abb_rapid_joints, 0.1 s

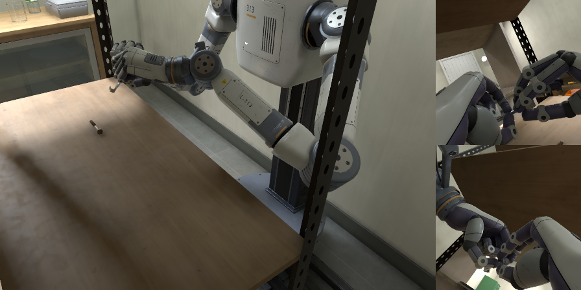R joints 10 23 -15 120 -60 23 92, 513 -54 964, 66 74 -14, -2 20 98, 6, tips 15 34 125, 24 53 126, 6 56 126, -10 40 66, -22 39 59. L joints 49 34 -53 124 18 -41 55, 539 -36 955, 46 -61 -64, -59 33 -73, 0, tips 18 -39 106, 19 -52 108, 6 -45 63, -10 -42 56, -22 -42 51. Torso joints 551. Camera 787 706 1279, -48 -67 -56, -81 58 1
T_ROB_R: MoveAbsJ [9.5,22.8,-15.0,120.1,-59.9,22.9,92.0], vmax, fine, tool0;
T_ROB_R: g_MoveTo 5.6;
T_ROB_R: Set_thumb [15.4,34.2,124.7];
T_ROB_R: Set_index [24.3,53.2,125.7];
T_ROB_R: Set_middle [6.5,56.4,125.9];
T_ROB_R: Set_ring [-9.6,40.4,66.1];
T_ROB_R: Set_little [-21.6,39.1,59.2];
T_ROB_L: MoveAbsJ [48.8,34.1,-53.2,123.9,17.6,-41.5,54.9], vmax, fine, tool0;
T_ROB_L: g_MoveTo 0.0;
T_ROB_L: Set_thumb [18.0,-39.2,106.1];
T_ROB_L: Set_index [19.3,-52.0,107.7];
T_ROB_L: Set_middle [6.4,-44.7,62.9];
T_ROB_L: Set_ring [-10.1,-42.4,56.3];
T_ROB_L: Set_little [-21.8,-41.8,51.0];
Set_torso [551.2];

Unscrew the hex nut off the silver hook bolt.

T_ROB_R: MoveAbsJ [16.3,24.9,-12.7,115.2,-60.8,41.7,75.9], vmax, fine, tool0;
T_ROB_R: g_MoveTo 0.0;
T_ROB_R: Set_thumb [15.4,43.2,122.7];
T_ROB_R: Set_index [23.3,51.2,124.7];
T_ROB_R: Set_middle [6.5,50.4,123.9];
T_ROB_R: Set_ring [-9.6,40.4,64.1];
T_ROB_R: Set_little [-20.6,39.1,58.2];
T_ROB_L: MoveAbsJ [59.5,35.0,-57.4,122.0,33.5,-49.9,51.5], vmax, fine, tool0;
T_ROB_L: g_MoveTo 0.2;
T_ROB_L: Set_thumb [20.3,-52.1,100.0];
T_ROB_L: Set_index [23.4,-35.0,91.7];
T_ROB_L: Set_ring [-10.5,-41.9,56.8];
T_ROB_L: Set_little [-21.2,-40.9,51.7];
